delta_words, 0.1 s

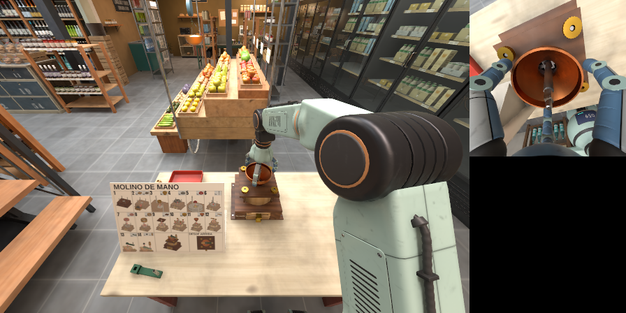R 104 500 467, 0 100 0, 64 0 -77, 122, tips 0 -69 147, 60 34 147, -59 34 147. Base. Head 0 41. Camera 717, 0 66 75, 100 0 0

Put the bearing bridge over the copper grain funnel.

R up 3 close 6t500506500i495498500m504498500 B500500500
